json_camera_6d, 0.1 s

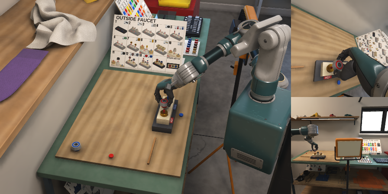R 86 22 1638, 1 79 61, -74 -40 54, 35, tips 15 22 124, 24 73 125, 7 73 125, -10 42 56, -22 41 51. Base. Camera 1152, 0 -80 -60
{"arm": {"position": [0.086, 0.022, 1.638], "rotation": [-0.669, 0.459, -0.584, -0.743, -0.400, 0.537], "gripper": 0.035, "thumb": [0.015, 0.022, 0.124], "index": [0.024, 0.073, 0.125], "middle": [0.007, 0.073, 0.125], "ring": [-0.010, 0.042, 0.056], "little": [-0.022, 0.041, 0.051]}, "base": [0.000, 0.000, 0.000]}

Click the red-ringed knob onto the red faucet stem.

{"arm": {"position": [0.086, 0.025, 1.639], "rotation": [-0.669, 0.459, -0.585, -0.743, -0.408, 0.530], "gripper": 0.020, "thumb": [0.018, 0.055, 0.113], "index": [0.022, 0.056, 0.121], "middle": [0.006, 0.056, 0.120], "ring": [-0.010, 0.043, 0.056], "little": [-0.022, 0.041, 0.051]}, "base": [0.000, 0.000, 0.000]}
